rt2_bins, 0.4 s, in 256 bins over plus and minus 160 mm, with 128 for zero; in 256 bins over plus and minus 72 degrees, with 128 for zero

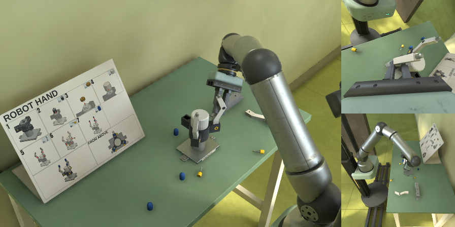R 472 -113 152, -31 61 -73, 46 77 45, 17. Base. Camera -166 775 1073, 53 -54 -65, -72 -70 0

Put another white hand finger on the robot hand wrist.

0 128 128 121 128 128 128 254 128 128 128
